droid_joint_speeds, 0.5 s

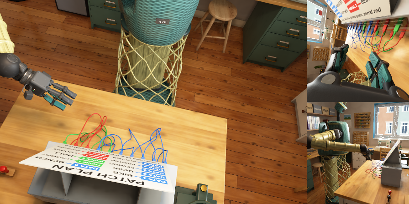R joints 102 95 66 122 -46 -48 16, 555 -376 302, 25 78 -57, -10 -56 -82, 60. Torso joints 788. Base. Camera 1023 -142 1146, -49 11 -86, 1 99 12

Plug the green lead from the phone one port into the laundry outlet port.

[0.00, 0.00, 0.00, 0.00, 0.00, 0.00, 0.00, 0.46, 0.000, 0.000, 0.000, 0.000]
